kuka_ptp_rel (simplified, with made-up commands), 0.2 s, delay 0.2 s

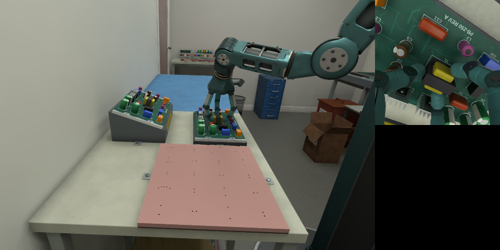R joints 54 17 80 -34 -77 -117, 288 -386 820, 2 0 -100, 42 91 1, 39, tips 0 -27 152, 25 14 152, -24 14 153. Torso joints 735. Base. Camera 696 234 1100, -38 -83 -40, -91 41 3

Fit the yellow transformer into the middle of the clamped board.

PTP_REL {A1 0.05, A2 0.06, A3 2.00, A4 0.27, A5 -1.68, A6 -1.23}
GRIP(44.3)
SET_middle({middle_x -1.4, middle_y 0.8, middle_z 0.0})
